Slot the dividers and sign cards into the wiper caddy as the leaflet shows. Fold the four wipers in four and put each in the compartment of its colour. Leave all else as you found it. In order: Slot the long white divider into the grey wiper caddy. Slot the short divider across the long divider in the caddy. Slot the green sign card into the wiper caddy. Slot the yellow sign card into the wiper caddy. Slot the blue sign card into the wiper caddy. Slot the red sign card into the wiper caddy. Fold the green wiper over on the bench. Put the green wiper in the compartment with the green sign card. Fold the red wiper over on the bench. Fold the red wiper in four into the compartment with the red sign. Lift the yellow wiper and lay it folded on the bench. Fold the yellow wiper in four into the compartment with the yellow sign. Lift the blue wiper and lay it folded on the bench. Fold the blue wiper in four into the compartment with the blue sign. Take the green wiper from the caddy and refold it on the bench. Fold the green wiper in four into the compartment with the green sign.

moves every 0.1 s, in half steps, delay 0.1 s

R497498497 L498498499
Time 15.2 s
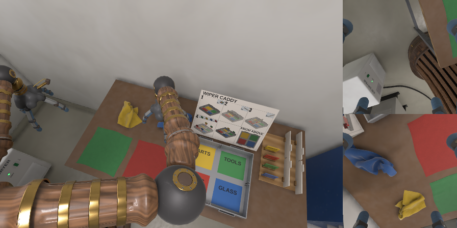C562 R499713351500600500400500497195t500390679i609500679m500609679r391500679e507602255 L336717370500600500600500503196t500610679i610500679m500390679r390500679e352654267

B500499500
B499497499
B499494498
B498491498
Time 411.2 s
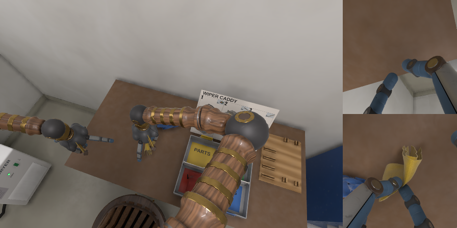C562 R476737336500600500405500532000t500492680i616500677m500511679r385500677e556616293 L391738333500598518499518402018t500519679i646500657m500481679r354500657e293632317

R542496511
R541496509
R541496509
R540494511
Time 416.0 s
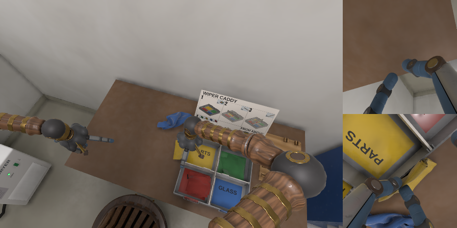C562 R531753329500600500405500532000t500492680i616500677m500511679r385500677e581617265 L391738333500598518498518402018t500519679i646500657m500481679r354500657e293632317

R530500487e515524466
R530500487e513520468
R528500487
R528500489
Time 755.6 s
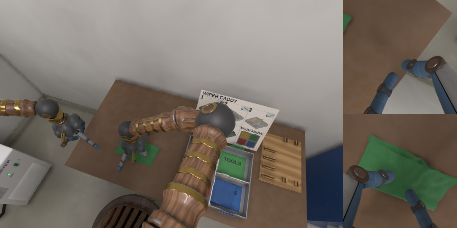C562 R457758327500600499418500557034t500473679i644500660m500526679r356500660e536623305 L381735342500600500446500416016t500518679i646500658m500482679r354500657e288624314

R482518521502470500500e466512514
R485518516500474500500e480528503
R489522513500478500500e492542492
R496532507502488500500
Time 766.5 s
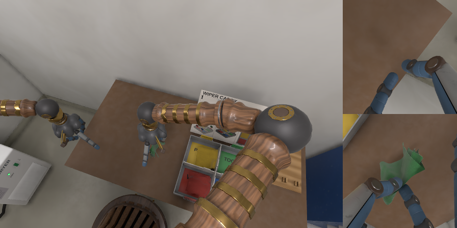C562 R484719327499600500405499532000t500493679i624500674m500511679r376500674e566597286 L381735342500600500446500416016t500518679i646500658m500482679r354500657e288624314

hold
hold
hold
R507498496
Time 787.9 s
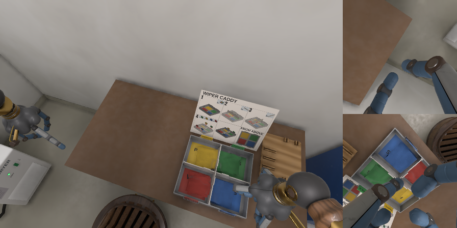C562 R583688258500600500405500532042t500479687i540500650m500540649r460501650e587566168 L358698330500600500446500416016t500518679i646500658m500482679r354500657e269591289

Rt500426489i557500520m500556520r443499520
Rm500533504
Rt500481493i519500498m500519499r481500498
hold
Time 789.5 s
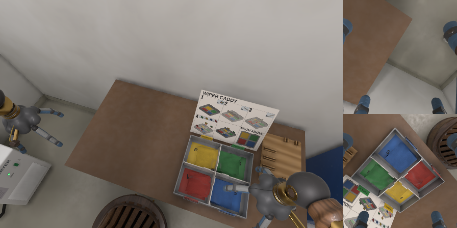C562 R583688258500600500405500532195t500390679i609501679m500610679r390500679e587566168 L358698330500600500446500416196t500609680i610500679m500392680r390500679e269591289

hold
hold
hold
hold
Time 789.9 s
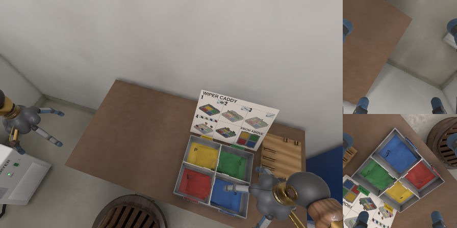C562 R583688258500600500405500532195t500390679i609501679m500610679r390500679e587566168 L358698330500600500446500416196t500610679i610500679m500390679r390500679e269591289

hold
hold
hold
hold
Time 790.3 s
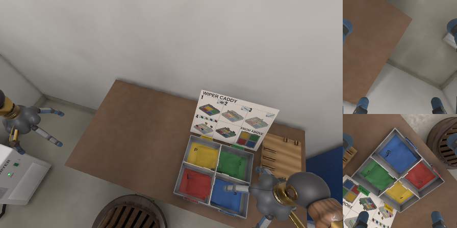C562 R583688258500600500405500532195t500390679i609501679m500610679r390500679e587566168 L358698330500600500446500416196t500610679i610500679m500390679r390500679e269591289

hold
hold
hold
hold
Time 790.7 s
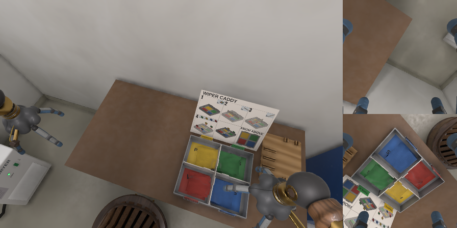C562 R583688258500600500405500532195t500390679i609501679m500610679r390500679e587566168 L358698330500600500446500416196t500610679i610500679m500390679r390500679e269591289

done
